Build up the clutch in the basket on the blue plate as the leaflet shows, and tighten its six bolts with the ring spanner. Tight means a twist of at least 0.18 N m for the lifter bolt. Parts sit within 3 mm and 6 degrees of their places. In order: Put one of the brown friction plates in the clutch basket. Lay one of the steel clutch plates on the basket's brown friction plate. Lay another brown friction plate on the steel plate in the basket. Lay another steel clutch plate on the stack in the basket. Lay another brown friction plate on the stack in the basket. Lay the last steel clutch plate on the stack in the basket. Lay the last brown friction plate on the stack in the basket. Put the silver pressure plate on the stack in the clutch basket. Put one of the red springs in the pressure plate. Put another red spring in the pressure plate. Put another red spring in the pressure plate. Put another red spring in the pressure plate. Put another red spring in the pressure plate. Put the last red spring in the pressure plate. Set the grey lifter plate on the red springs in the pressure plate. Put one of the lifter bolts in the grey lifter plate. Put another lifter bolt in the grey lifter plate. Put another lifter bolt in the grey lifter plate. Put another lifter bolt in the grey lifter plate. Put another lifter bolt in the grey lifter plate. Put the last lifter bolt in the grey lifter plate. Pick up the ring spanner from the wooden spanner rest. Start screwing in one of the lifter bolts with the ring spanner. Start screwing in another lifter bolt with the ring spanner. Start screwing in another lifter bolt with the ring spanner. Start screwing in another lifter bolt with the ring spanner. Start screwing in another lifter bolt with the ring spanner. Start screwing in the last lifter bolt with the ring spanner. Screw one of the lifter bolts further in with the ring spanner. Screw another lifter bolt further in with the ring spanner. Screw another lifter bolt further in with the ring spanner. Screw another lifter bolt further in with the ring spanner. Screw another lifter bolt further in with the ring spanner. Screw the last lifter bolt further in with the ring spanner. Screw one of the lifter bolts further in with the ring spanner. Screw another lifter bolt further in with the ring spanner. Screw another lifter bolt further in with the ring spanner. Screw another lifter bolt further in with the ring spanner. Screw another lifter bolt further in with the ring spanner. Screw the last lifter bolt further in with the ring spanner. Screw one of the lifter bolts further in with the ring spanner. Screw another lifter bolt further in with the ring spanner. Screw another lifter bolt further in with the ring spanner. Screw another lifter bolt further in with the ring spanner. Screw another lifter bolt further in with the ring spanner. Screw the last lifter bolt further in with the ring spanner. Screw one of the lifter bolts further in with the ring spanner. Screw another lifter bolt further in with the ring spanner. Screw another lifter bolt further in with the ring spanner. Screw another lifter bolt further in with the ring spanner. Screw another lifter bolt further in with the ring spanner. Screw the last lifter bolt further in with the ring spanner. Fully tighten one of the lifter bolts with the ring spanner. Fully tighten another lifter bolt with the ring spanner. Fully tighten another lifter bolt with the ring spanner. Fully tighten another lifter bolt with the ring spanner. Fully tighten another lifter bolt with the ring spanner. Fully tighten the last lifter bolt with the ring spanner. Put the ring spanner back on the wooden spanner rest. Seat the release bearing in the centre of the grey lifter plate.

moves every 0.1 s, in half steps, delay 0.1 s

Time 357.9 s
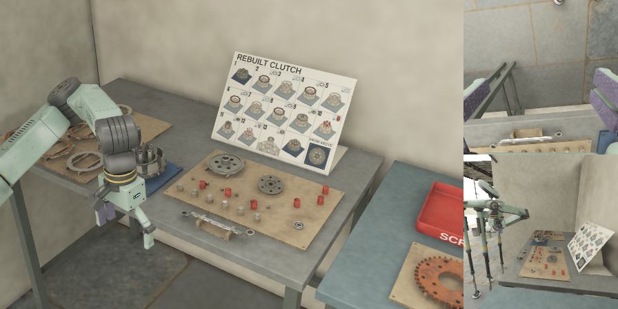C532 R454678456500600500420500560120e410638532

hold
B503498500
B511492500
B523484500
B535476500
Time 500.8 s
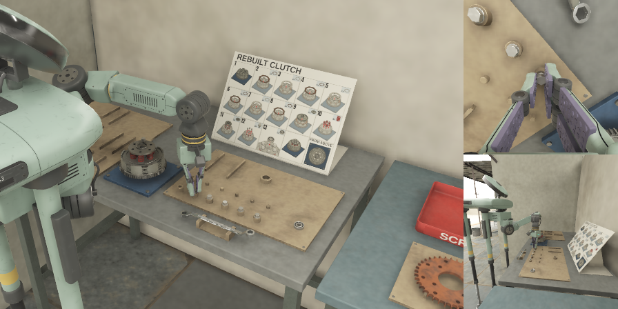C532 R484703535500600500404500472010e400645567

R500470500
R500448500
R497434504500496500500
R486432512500480500500
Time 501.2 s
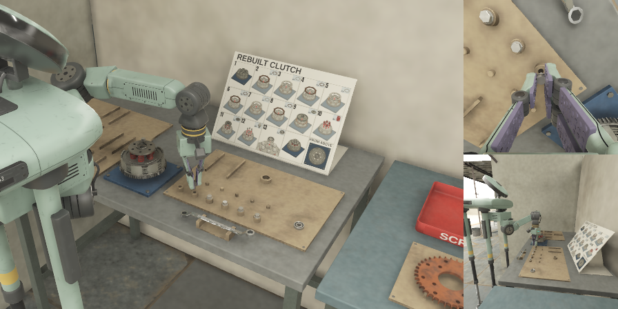C532 R484693535500600500404500471010e400641566

R473440523500464500500
R460454536500446500500e451488483
R451464545500432500500e443504486
R449472549500426500500
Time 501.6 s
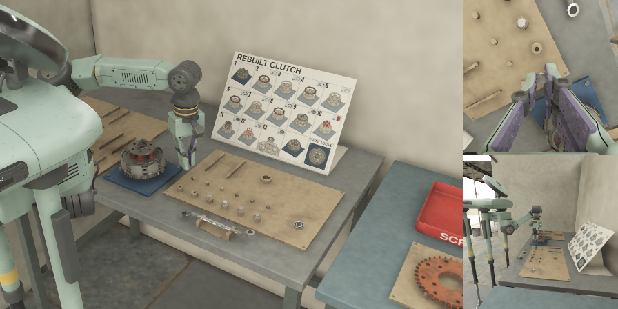C532 R478684540501600500417501445010e393638563

R447472550501422502500
R445472551501422502500
R443474552500426500500
R441482555500432500500
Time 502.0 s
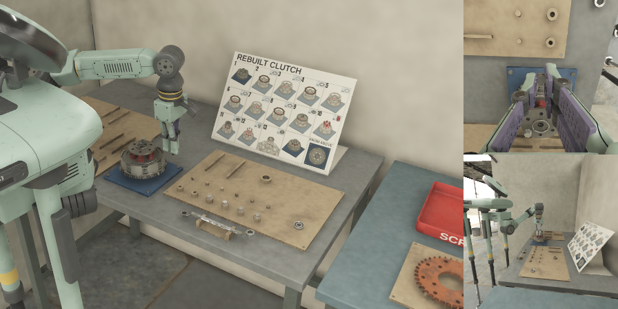C532 R467678550500600500458501409010e380635556

R439490556500440500500e449504470
R442496554499448503500e457524486
R451500545500458500500e466524491
R464506534501468502500
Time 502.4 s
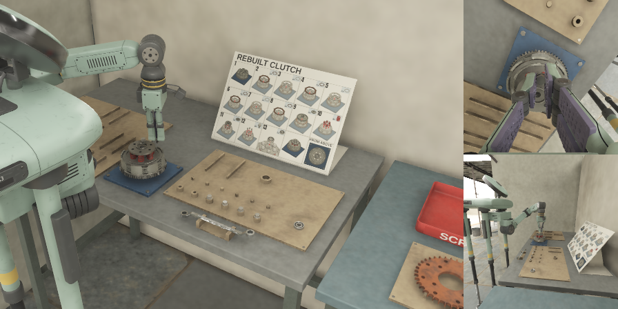C532 R455676562500600500498500400010e369636550

R474510524501478502500
R487516514501488502500
R496516505
R500512500
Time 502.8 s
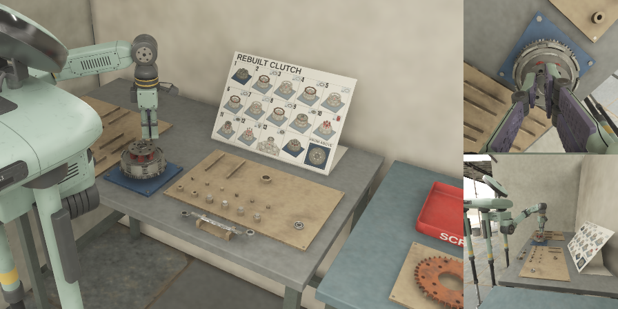C532 R451678566500600500512500401010e364637548

R500504500
hold
hold
R500506500
R500512500
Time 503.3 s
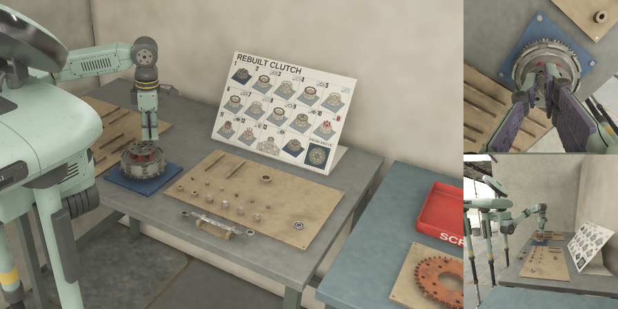C532 R450679566500600500512500401010e364638548

R500514500
R500512500
R500510500
R498508501
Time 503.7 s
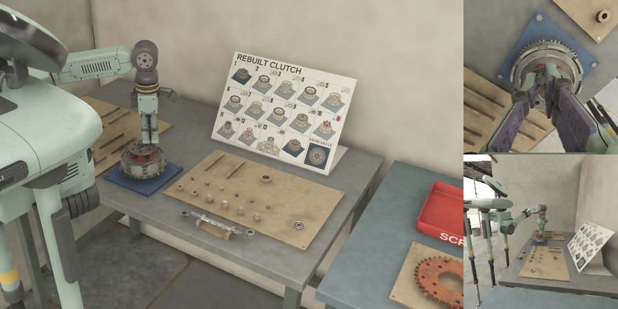C532 R450682566500600501512501401010e364639549

R500506500
hold
hold
R500502500500522500500
R500500500500546500500
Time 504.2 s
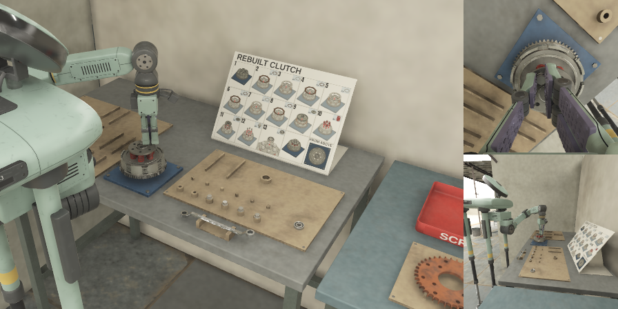C532 R450683566500600500512500401010e363639549

R500500500500558500500
R500500500500556500500
R500500500500536500500
R500500500500514500508
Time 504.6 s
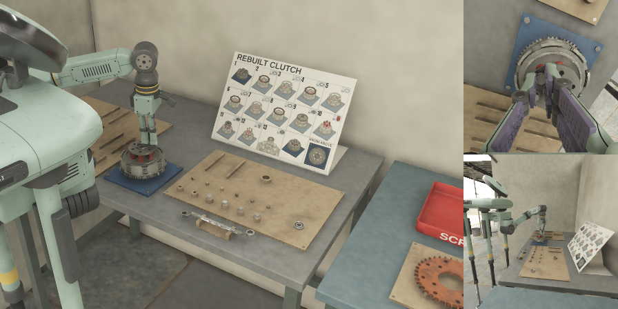C532 R450683566500600500473500404010e364646552

hold
hold
hold
R500498500
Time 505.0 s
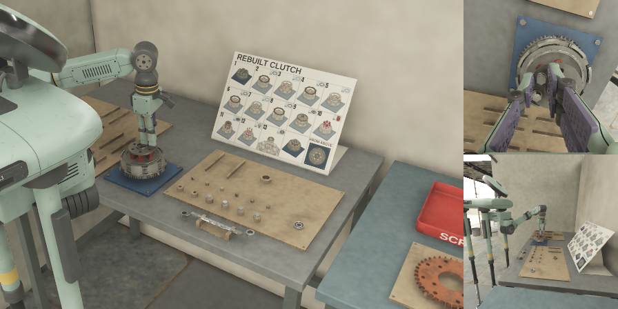C532 R450683566500600500471500404018e364646552

R502488499
R504476498
R514474488500498500500
R527480475500494500503
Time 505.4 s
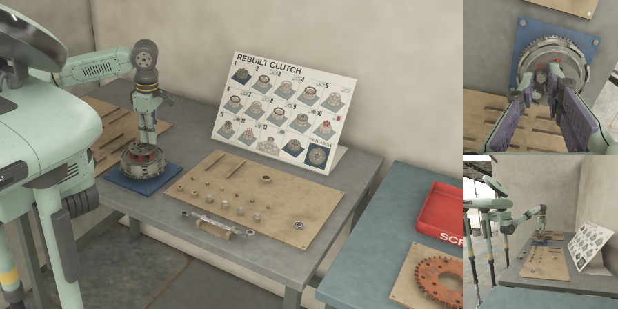C532 R451679566500600500471500404018e366644552

R551494456500490500500
R569504442500486500500
R580516432500484500500
R582524431500482500500e573480528
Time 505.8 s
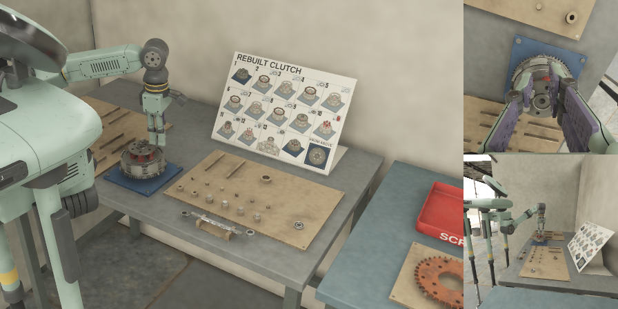C532 R460678558500600500477500403021e372639554

R580530432499480498500e583504538
R582534433499480498500e594522546
R579532435499480498500e596518538
R580534432499480498500e603522535
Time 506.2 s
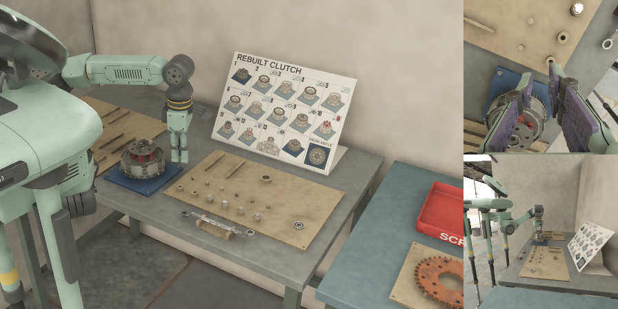C532 R476684544500600501490501400021e389637561

R574532435499482498500e597512522
R565534446499484498500e582504512
R546538463500488500500e561518514
R527544477e543540518
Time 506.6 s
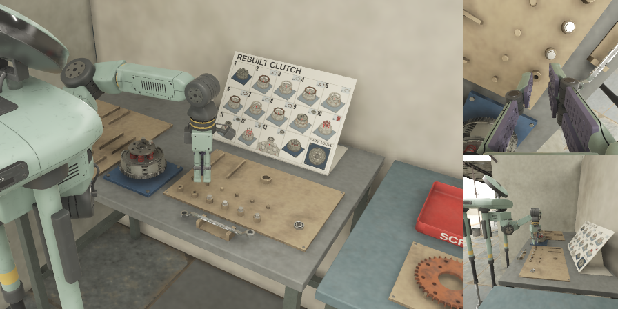C532 R492691531500600500503500400021e409639566

R509538491499498498500e519540515
R503524496499498498500
R500510500
hold
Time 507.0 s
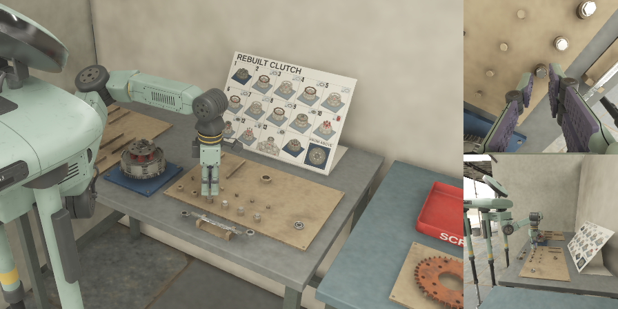C532 R495698528500600500507500400021e415645569

hold
hold
R500510500
R500520500500502500500
R500522500
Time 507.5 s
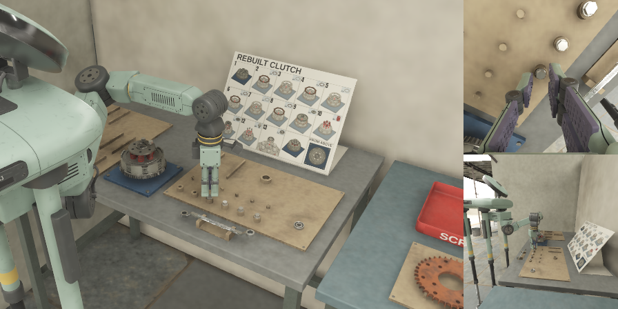C532 R495699528500600500507500400021e415646569

R500518500500502500500
hold
R500504500
hold
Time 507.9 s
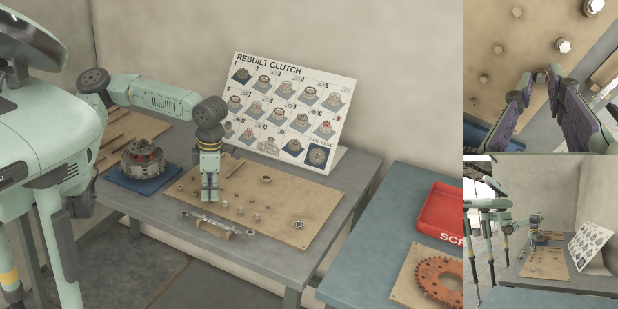C532 R495703528500600500505500400021e415647570

R498500501500500500487
hold
hold
hold
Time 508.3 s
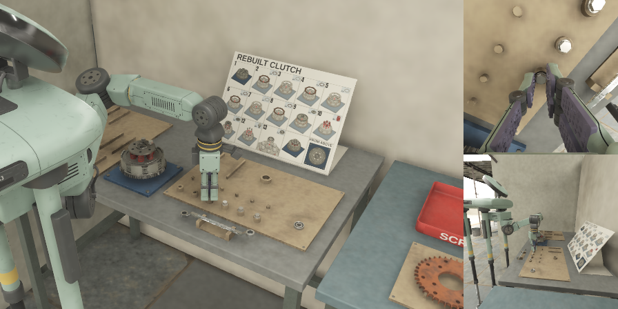C532 R495703528500600500505500400012e415647570

hold
hold
hold
R500500500500500500497
hold
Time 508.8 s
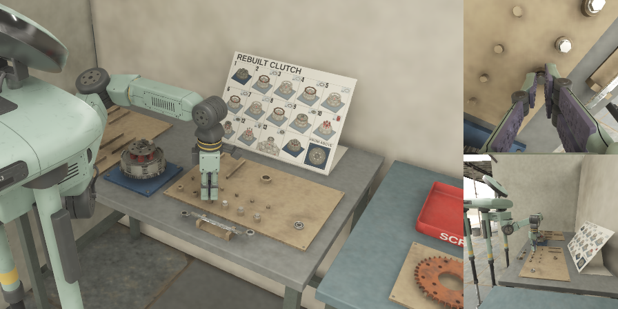C532 R495703528500600500505500400010e415647570

hold
R500492500
R500480500
R500458500
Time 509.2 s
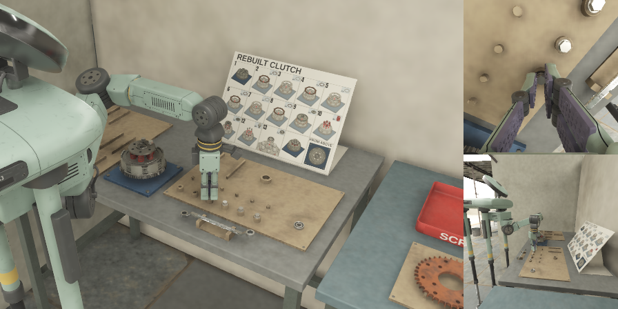C532 R495702528500600500505500400010e415647569

R498438501
R488428511500508500500
R469434523500518500500
R450448535500528500500
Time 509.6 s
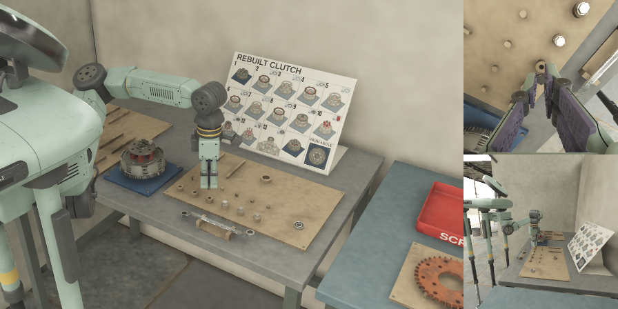C532 R494691529500600500504500400010e414643568

R440464540500534500500
R433472545500538500500e431522497
R433476545501538502500e420498485
R433476545501538502500e417480473
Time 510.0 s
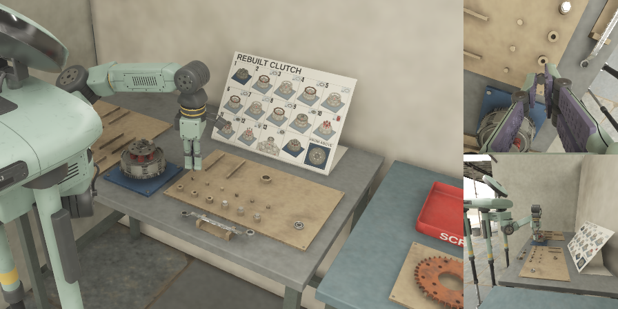C532 R481682538501600500478500402010e397646567

R432476546501540502500e418486472
R428478548501538502500e419494470
R424484553501536502500e415494461
R424488553500534500500e417496457
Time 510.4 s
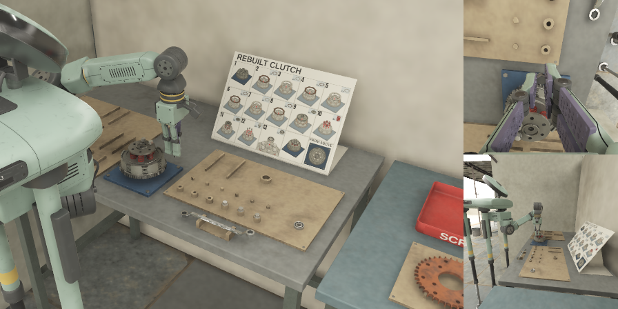C532 R468677546501600500455501411010e383644562

R429494550498530501500e424496458
R442502541499522503500e441498465
R455508530501516502500e458498470
R472512519501510502500e468496476
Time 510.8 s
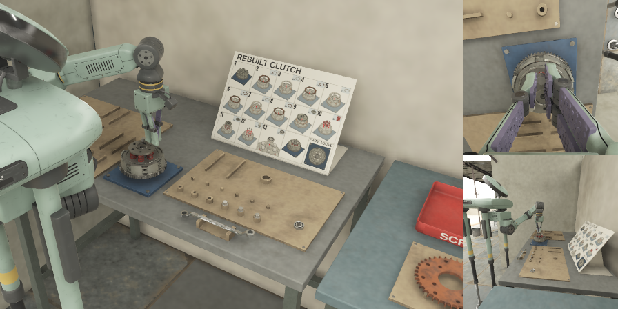C532 R453676557500600500437500423010e366644553

R487516509e481488481
R498516501e492488488
R500508500e497494495
Re499496498
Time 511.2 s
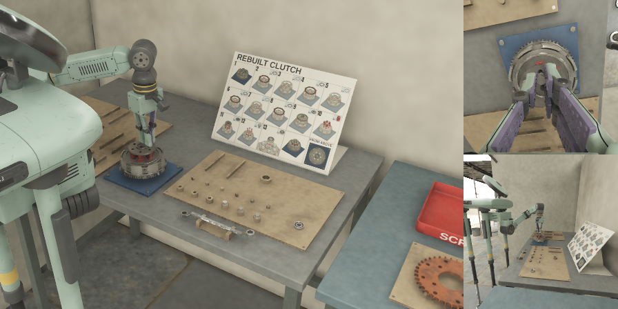C532 R450679559500600500434500425010e364642550

hold
hold
R503506501
R503512501
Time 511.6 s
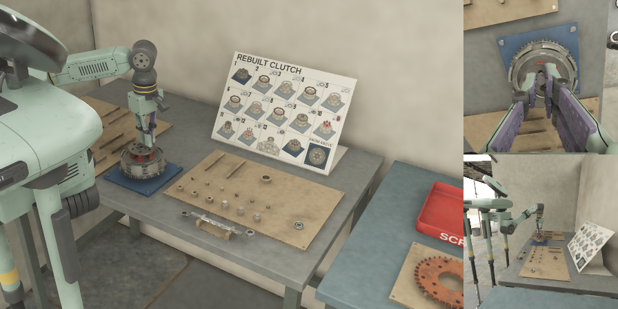C532 R450679559500600500434500425010e364642550

R501514502
R500512500
R500510500
R500510500
